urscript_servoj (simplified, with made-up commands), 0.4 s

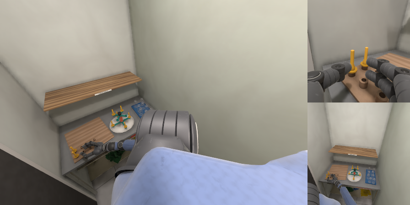R joints -10 28 -4 91 -9 8 114, 775 -392 867, 95 28 -13, 28 -96 0, 30, tips 0 -27 176, 15 25 178, -15 26 178. Torso joints 931. Base. Head -77 38. Camera 73 -92 1760, 18 -77 -62, -97 -23 0
servoj([-0.1696, 0.4903, -0.0727, 1.5903, -0.1619, 0.1401, 1.9951])
rq_move(205)
set_thumb([0.000, -0.027, 0.176])
set_index([0.015, 0.025, 0.178])
set_middle([-0.015, 0.026, 0.178])
set_torso([0.931])
set_base([0.000, 0.000, 0.0000])
set_head([-1.3433, 0.6630])

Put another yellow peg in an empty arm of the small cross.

servoj([-0.1480, 0.4708, -0.0970, 1.5689, -0.1666, 0.1446, 1.9740])
rq_move(204)
set_thumb([0.000, -0.028, 0.176])
set_base([0.000, 0.000, 0.0001])
set_head([-1.3423, 0.6627])
